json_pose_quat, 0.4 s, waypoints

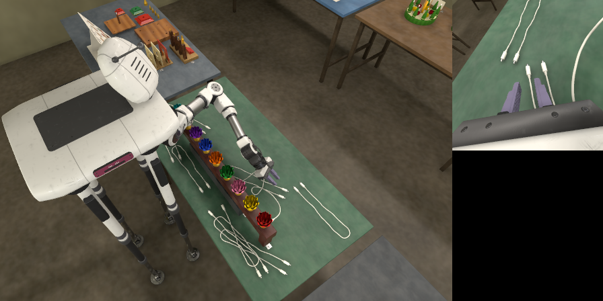R 614 -359 855, 32 -63 -71, -89 -45 0, 28. Base. Camera -20 -858 2248, 32 47 -82, 81 -58 -2
{"arm": {"position": [0.614, -0.359, 0.855], "rotation": [0.201, 0.787, -0.485, 0.326], "gripper": 0.028}, "base": [0.000, 0.000, 0.000]}

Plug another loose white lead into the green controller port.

{"arm": {"position": [0.633, -0.402, 0.817], "rotation": [0.204, 0.782, -0.488, 0.329]}}
